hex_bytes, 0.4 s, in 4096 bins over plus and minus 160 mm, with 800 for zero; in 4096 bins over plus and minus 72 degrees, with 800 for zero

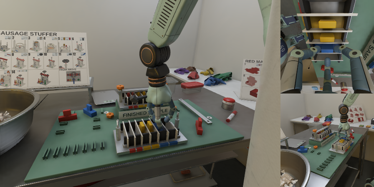R 84 284 466, 15 99 4, 25 -7 97, 36, tips 0 -29 146, 24 14 147, -18 11 144. Base. Camera 1225, 1 35 94, 100 -2 0

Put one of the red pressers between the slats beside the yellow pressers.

6A38CA5D980D86D787B738008008008008008007BF81881D800800800
